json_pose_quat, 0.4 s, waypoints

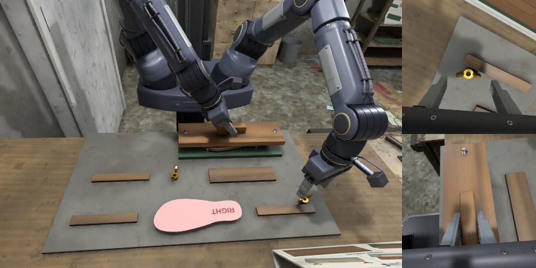R 373 90 93, 1 58 -82, 100 -1 0, 24. L 597 264 80, 0 0 -100, 34 -94 0, 70. Base. Camera 900 -87 578, -72 11 -69, 10 99 6
{"right": {"position": [0.373, 0.090, 0.093], "rotation": [0.211, -0.679, -0.670, -0.215], "gripper": 0.024}, "left": {"position": [0.597, 0.264, 0.080], "rotation": [0.001, 0.985, 0.175, 0.002], "gripper": 0.070}, "base": [0.000, 0.000, 0.000]}

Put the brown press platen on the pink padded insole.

{"right": {"position": [0.372, 0.090, 0.085], "rotation": [0.212, -0.679, -0.669, -0.214], "gripper": 0.050}}
